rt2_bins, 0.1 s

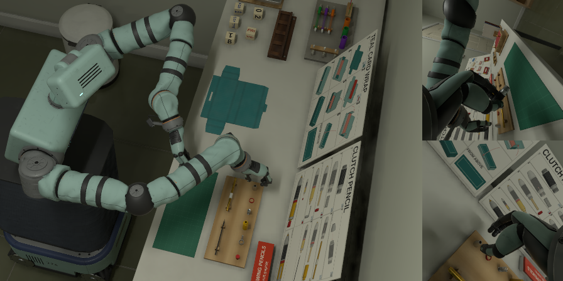R 737 -12 63, 0 0 -100, 100 8 0, 28, tips 12 19 104, 18 59 105, 4 60 105. L 524 -23 100, 52 -7 -85, -27 93 -24, 10, tips 13 -26 105, 18 -49 105, 4 -48 106. Base. Camera 794 -969 1777, -11 52 -84, 97 24 2

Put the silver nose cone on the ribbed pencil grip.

0 128 128 128 128 128 128 166 128 128 128 128 128 128 128 128 128 128 129 131 141 116 111 254 128 128 128 128 128 128 128 128 128 128 128 128
